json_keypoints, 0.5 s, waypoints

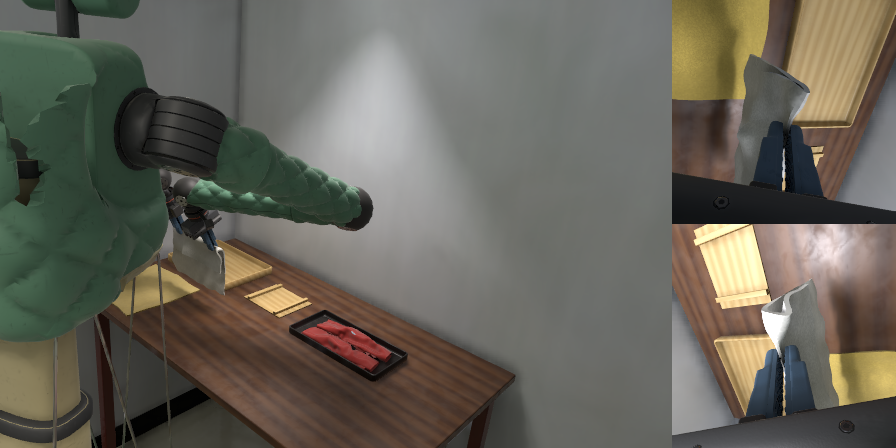R 625 33 227, 39 -16 -91, -84 33 -42, 5. L 687 190 225, 40 -13 -91, 84 -34 42, 5. Base. Camera -816 -844 957, 89 30 -35, 35 -93 9
{"right": {"points": [578.3, 51.7, 335.4, 635.5, 28.7, 231.7, 614.8, 36.9, 221.4]}, "left": {"points": [639.3, 205.7, 334.1, 697.9, 185.3, 230.7, 677.1, 193.7, 220.2]}, "base": [0.0, 0.0, 0.000]}

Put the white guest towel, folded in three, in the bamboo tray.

{"right": {"points": [735.2, 133.0, 319.7, 792.0, 110.2, 215.8, 772.3, 118.0, 206.0]}, "left": {"points": [791.0, 274.4, 318.5, 852.9, 265.1, 215.5, 834.7, 273.6, 206.2]}}
